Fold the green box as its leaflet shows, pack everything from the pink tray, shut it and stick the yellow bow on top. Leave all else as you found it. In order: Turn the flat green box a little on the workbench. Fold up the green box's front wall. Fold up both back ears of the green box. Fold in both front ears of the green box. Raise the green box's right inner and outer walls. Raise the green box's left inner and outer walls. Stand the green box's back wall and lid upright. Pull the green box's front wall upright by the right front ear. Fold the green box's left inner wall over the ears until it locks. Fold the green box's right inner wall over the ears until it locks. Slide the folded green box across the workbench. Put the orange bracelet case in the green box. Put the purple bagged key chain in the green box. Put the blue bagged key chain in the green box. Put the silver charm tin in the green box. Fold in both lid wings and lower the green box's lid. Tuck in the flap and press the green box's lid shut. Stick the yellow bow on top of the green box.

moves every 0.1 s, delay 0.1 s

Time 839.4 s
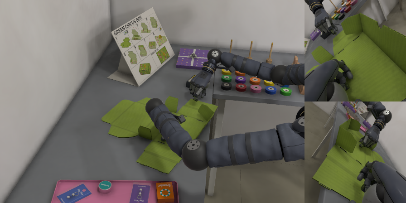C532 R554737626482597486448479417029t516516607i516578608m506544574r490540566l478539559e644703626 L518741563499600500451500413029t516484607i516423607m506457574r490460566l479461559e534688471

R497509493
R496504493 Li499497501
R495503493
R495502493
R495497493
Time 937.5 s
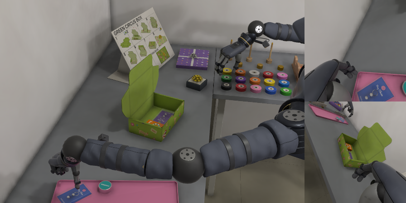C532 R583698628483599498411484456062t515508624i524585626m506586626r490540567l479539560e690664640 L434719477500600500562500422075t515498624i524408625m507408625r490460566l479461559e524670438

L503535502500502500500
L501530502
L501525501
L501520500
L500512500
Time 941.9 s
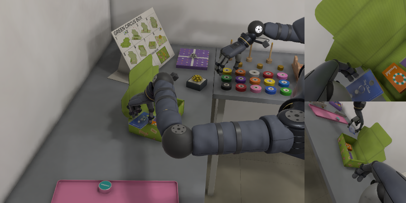C532 R583698628483599498411484456062t515508624i524585626m507586626r490540567l479539560e690664640 L492710556500600499582499443056t515490625i524419625m506419625r490457556l478458551e519664458

L529500561501494500500
L529501560500494500500
L528500559500494501500
L526507554500494501500e520502560
L518520536e516508540
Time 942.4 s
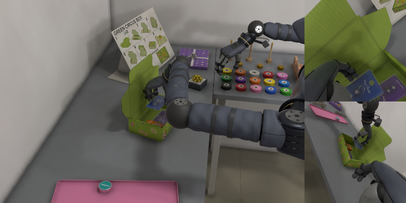C532 R583698628483599498411484457062t515508624i524585626m507586626r490540567l479539560e690665640 L508711591500600499589500454056t515490625i524419625m506419625r490457556l478458551e525664498

L509533518501498500500e510516520
L501541504e504520505
L500541500
L500534499
L500523500
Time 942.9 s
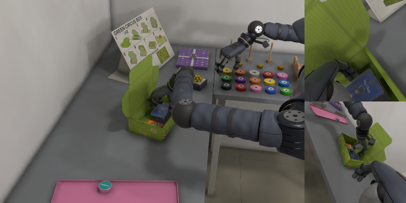C532 R583698628483599498411484456062t515508624i524585626m507586626r490540567l479539560e690665640 L511730595500600500590500456056t515490625i524419625m506419625r490457556l478458551e528674503

L500511499
L500503499
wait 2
Lt500488499i499506500m500505499
Lt500496500i500502500m500502500
Lt500501500i500499500m500499500
Lt500502500i500498500m500498500
Lt500503500i500497500m500497500
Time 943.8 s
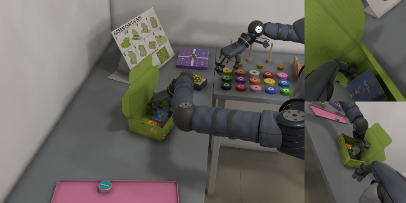C532 R583698628483599498411484456062t515508624i524585626m506586626r490540567l479539560e690665640 L510733595500600500590500456059t515492625i524418625m506418625r490457556l478458551e528675503

Lt500504500i500496500m500496500
Lt500505500i500494500m500494500r500502504l500501504
L500500500t500502500r500501504l500501503
Lr500502507l501502506
Ll500501503
L500499500r500500504
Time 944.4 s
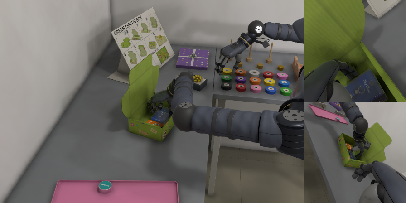C532 R583698628483599498411484456062t515508624i524585626m507586626r490540567l479539560e690665640 L510733595500600500590500456070t515496625i524411625m506411625r490459560l478460554e528675503

L500491500r500500502l500500502
L500479500r500500502
L500463500r500500502e497480501
L499454498r500501502l501500502e496474499
L495456488500501500500t500499500e492477489
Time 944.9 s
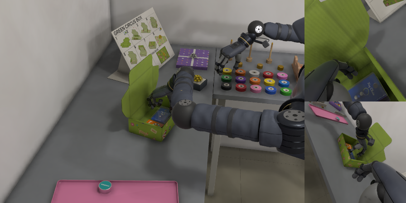C532 R583698628483599498411484456062t515508624i524585626m507586626r490540567l479539560e690664640 L510725595500600500590500456070t515496625i524411625m506411625r490459565l478460558e527671503

L489468475t500501500i500501500e488484476
L481483459500502500500t500496500i500503500m500503500r500500499e484492459
Re500501500 L474496445500504500500t500498500i500501500m500501500r500499500e482498443
L472504438500504499500t500496500i500502500m500502500e485501435
L472505438499504499500t500499500i499500500
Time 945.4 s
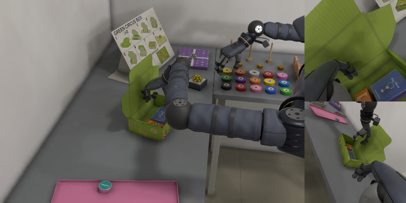C532 R583698628483598498411484457062t515508624i524585626m507586626r490540567l479539560e690664640 L503711579499600500588501453066t515494625i524413625m506413625r490460566l479461559e521663486

L472503439499504500500
L473504439500504500500i500501500
L472504439500504500500t500496500i500503500m500502500r500500499l500500499e506499441
L471504439500504500500t500499500i500501500m500501500r500501500l500501500
L472503439500504500500t500496500i500502500m500503500r500500499
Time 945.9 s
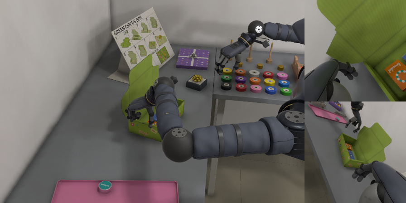C532 R583698628483598498411484457062t515508624i524585626m507586626r490540567l479539560e690665640 L487713543500600500584500446062t515491625i523415625m506414625r490459566l479460559e521665446

L473504439500503499500t500501500m500501500r500500501
L472504439500503499500t500501500i500501500e519497454
L471504438500504500500t500500499
L471503438500504500500t500499500m500501500
L472504439499504500500t500500499
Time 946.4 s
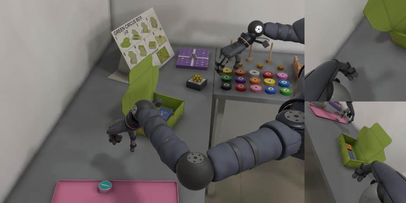C532 R583698628483598498411484456062t515508624i524585626m507586626r490540567l479539560e690665640 L473715513500600500581500441061t515491624i523416625m506415625r490460567l479461560e529665426

L472504439499504500500t500499500i500501500
L474503443500504500500
L484502464
L494501488
hold
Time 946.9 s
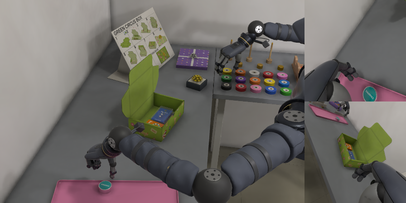C532 R583698627483599498411484456062t515508624i524585626m507586626r490540567l479539560e690665640 L460717484500600500577500436058t515490624i523417625m506416625r490460567l479461560e537665414

hold
hold
L501500499
L501508500
L501524503e499503502
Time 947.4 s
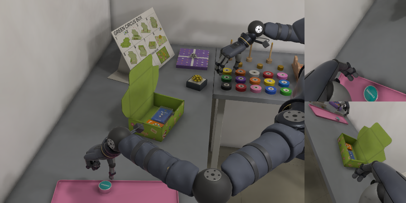C532 R583698628483599498411484456062t515508624i524585626m507586626r490540567l479539560e690665640 L460717484500600500577500436058t515490624i523417625m506416625r490460567l479461560e537666414

L501533504e498504503
L501532502
L501527500
L501524500
L500517501
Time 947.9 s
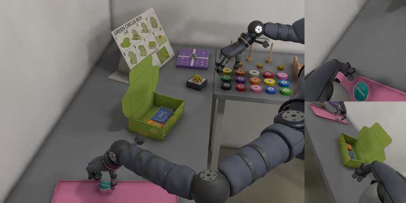C532 R583698628483599498411484457062t515508624i524585626m507586626r490540567l479539560e690665640 L461731485500600500577500436058t515490624i523417625m506416625r490460567l479461560e536668416

hold
L501508499t500491500i501508500m500508500
Lt500488500i501512500m500512500
Lt500488500m500512500
Lt500499500i500502500m500501500r500500499
